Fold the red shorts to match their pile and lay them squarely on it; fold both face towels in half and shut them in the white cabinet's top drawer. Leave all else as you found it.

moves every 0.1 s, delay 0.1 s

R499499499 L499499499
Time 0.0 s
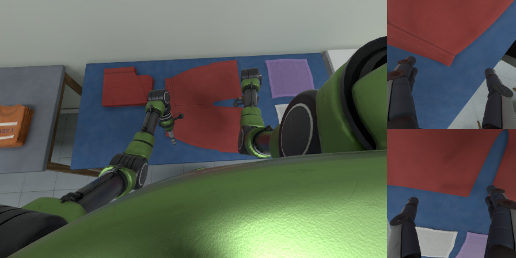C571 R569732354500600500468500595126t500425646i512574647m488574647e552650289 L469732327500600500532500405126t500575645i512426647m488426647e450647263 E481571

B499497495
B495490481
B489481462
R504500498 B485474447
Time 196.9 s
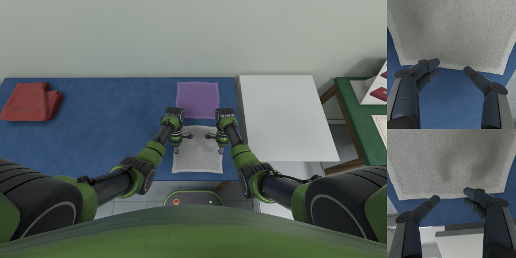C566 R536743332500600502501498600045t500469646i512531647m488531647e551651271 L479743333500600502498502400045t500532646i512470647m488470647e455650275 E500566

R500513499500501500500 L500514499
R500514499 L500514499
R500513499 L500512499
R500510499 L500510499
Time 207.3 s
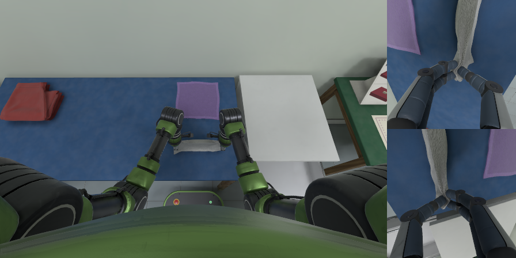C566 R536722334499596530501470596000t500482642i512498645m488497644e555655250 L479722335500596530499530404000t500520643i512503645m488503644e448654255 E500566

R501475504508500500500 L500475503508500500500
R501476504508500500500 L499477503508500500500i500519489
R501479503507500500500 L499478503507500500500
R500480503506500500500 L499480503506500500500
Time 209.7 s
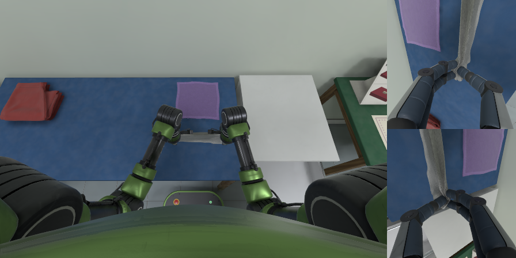C566 R537707338500589545501455589000t500482642i512498645m488497644e556655244 L479707338500589545499545411000t500519643i512503645m488503644e446655248 E500566

B487488500
B477479500
B469472500
B461466500
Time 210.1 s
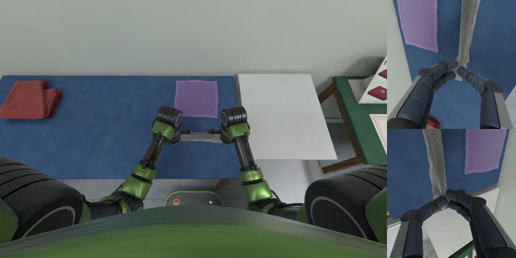C567 R538707336500589545501455589000t500482642i512498645m488497644e560654239 L480708336501589545499545411000t500519643i512503645m488503644e450655244 E500566

B456461500
B452457499
B451456499
B451456500
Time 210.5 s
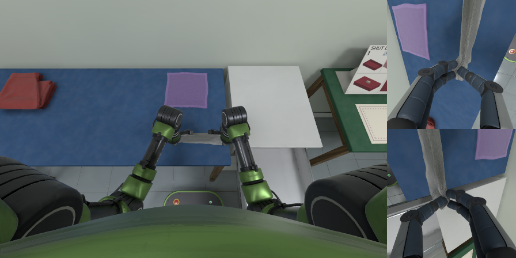C566 R537707338500589545501455589000t500482642i512498645m488497644e559655241 L479707338500589546499546411000t500519643i512503645m488503644e448655246 E500566

B454459500
B458462500
B463467500
B470473500
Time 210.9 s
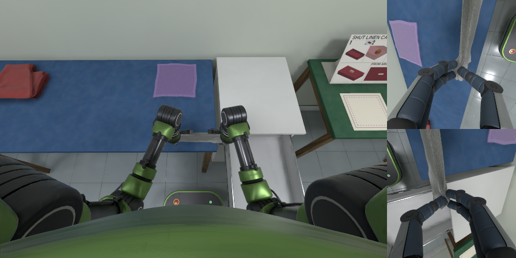C566 R536707338500589545502455589000t500482642i512498645m488497644e557655243 L478707338500589546499546411000t500519643i512503645m488503644e447655248 E500566

B479481500
B488490500
B496495500
B499492499
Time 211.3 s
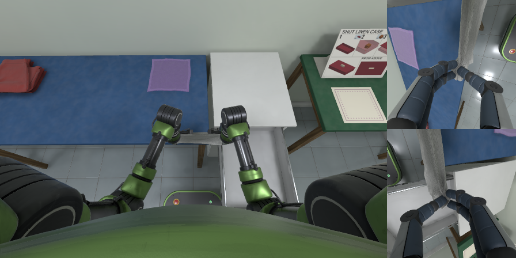C566 R536707339499589546502454589000t500482642i512498645m488497644e554655246 L478707339500589546499546411000t500519643i512503645m488503644e444655250 E500566

B499483499
B497473500
B495463500
B493454499
